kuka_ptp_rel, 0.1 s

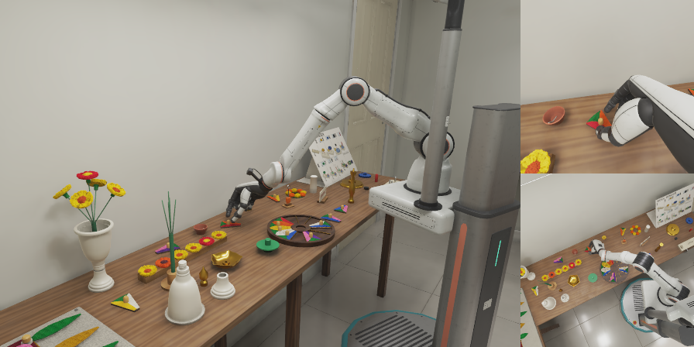R joints -54 52 94 63 -23 14, 541 599 42, 4 54 -84, 100 -10 -1, 22, tips 22 36 177, 22 96 178, 9 62 105, -14 58 93, -30 55 84. Torso joints 578. Base. Camera -822 1272 681, 82 -49 -29, -51 -86 1

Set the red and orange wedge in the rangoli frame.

PTP_REL {A1 -0.09, A2 0.61, A3 -0.70, A4 0.37, A5 0.01, A6 -0.32}
GRIP(14.5)
SET_thumb({thumb_x -0.5, thumb_y 2.0, thumb_z 0.3})
SET_index({index_x -0.4, index_y -1.7, index_z 0.0})
